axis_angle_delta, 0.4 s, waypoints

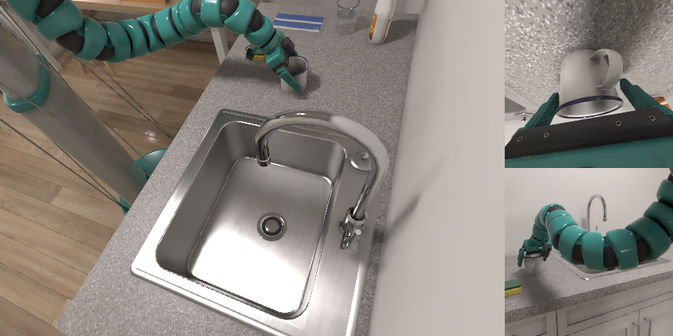R 689 -410 219, 50 -28 -82, 49 87 1, 110. Camera 348 -1030 813, 11 53 -84, 91 -40 -13

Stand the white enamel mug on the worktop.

position: -3.3 1.9 7.3; rotation: -0.68 -0.73 0.10 1.7
